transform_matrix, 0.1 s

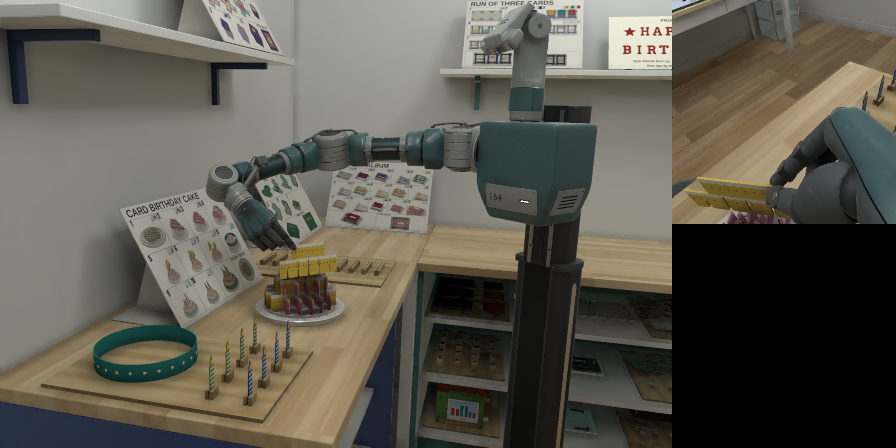R 481 -299 184, -65 25 -72, 38 93 -1, 0, tips 15 41 125, 17 54 126, 6 44 68, -10 41 61, -22 40 55. Base. Camera 1180 802 504, -59 -78 -20, -80 60 2
matrix: -0.662 0.378 -0.647 0.481 0.281 0.926 0.253 -0.299 0.695 -0.015 -0.719 0.184; gripper: 0.000; thumb: 0.015 0.041 0.125; index: 0.017 0.054 0.126; middle: 0.006 0.044 0.068; ring: -0.010 0.041 0.061; little: -0.022 0.040 0.055
base: 0.000 0.000 0.000

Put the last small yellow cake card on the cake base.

matrix: -0.679 0.371 -0.634 0.480 0.275 0.928 0.249 -0.299 0.681 -0.005 -0.732 0.179; thumb: 0.016 0.046 0.124; index: 0.018 0.047 0.124; middle: 0.006 0.044 0.069; little: -0.021 0.040 0.055
